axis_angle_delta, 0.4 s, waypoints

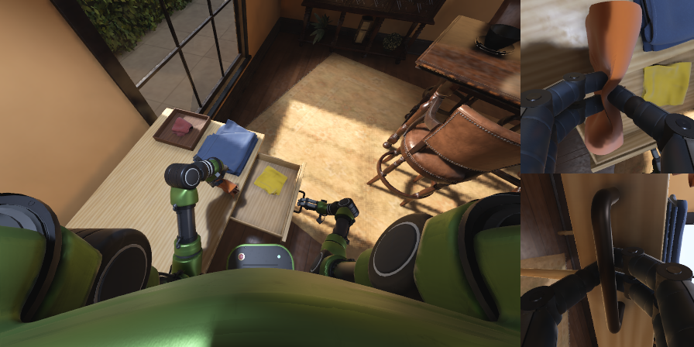R 394 -215 724, 33 91 -25, 9 24 97, 0, tips 0 -4 142, 12 1 143, -12 1 143. L 421 167 974, 20 -3 -98, 72 -67 17, 0, tips 0 8 143, 12 -8 145, -12 -7 145. Base. Head 0 62. Camera 97 0 1625, 47 0 -88, 0 -100 0

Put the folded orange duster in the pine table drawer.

right position: 0.0 -0.2 0.1; rotation: -0.99 -0.12 -0.11 0.1; thumb: 0.0 1.5 -0.9; index: 0.0 -0.8 -0.5; middle: 0.0 -0.9 -0.5
left position: 1.1 -16.4 -3.8; rotation: -0.04 0.74 -0.67 8.7; thumb: 0.0 -0.8 -0.4; index: 0.0 0.7 -0.3; middle: 0.0 0.7 -0.3
base: 0.0 0.0 0.0
